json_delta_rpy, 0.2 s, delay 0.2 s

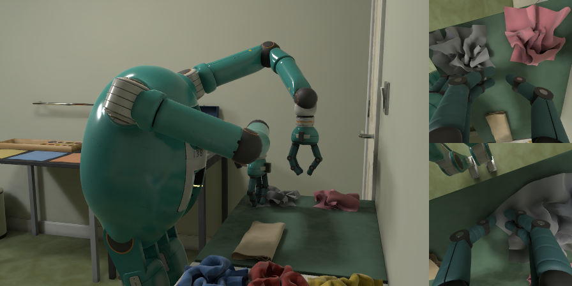R 291 137 837, 0 0 -100, 25 97 0, 13, tips 0 -16 146, 12 14 147, -12 15 147. L 439 183 939, 1 0 -100, 97 -26 1, 17, tips 0 18 145, 12 -17 146, -12 -17 147. Base. Camera 572 -1354 1299, -27 95 -17, 96 27 -1

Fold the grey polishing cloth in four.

{"right": {"position": {"x": 0.0, "y": 0.2, "z": 0.9}, "grip": 0.00, "thumb": {"thumb_x": 0.0, "thumb_y": 1.2, "thumb_z": 0.0}, "index": {"index_x": 0.0, "index_y": -2.3, "index_z": -0.2}, "middle": {"middle_x": 0.0, "middle_y": -1.1, "middle_z": -0.1}}}
